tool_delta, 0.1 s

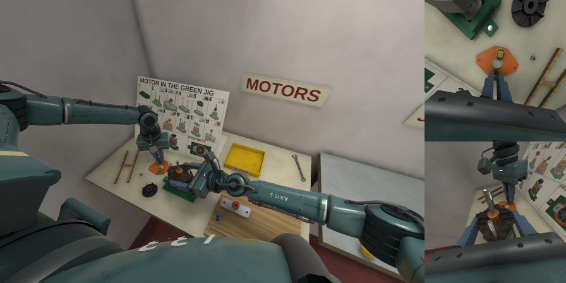R -107 467 324, -87 31 39, 42 1 91, 71. L -220 521 440, 0 100 -1, -99 0 -12, 9. Base. Head 24 44. Camera 554, 0 69 72, 100 0 0

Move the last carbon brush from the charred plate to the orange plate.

R500500500500500500491 L500500501500500500491 B500500500 E500500
